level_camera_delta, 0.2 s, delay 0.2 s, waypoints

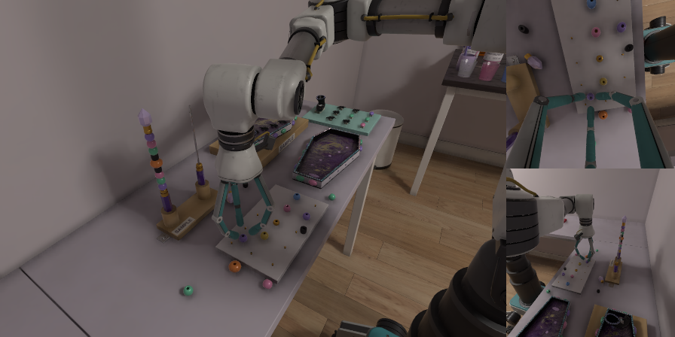R -34 444 421, 0 100 0, 27 0 -96, 24, tips 0 -19 199, 16 9 199, -16 9 199. Camera 492, -2 57 82, 100 3 0

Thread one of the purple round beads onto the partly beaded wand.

R500520500500500500501t500500500i500500500m500500500
